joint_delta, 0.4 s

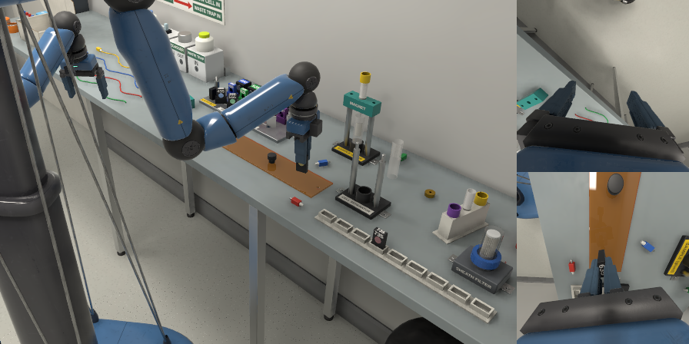R joints 58 7 107 -1 -112 56, 288 -549 85, 0 -3 -100, 91 -40 2, 11. L joints -13 11 108 0 -110 13, 504 117 122, 15 -4 -99, 0 100 -4, 94. Torso joints 757. Base. Camera -876 -576 824, 82 10 -56, 13 -99 0

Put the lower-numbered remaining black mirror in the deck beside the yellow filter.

R359528469500499565489 L500500500501500500500 B500500500
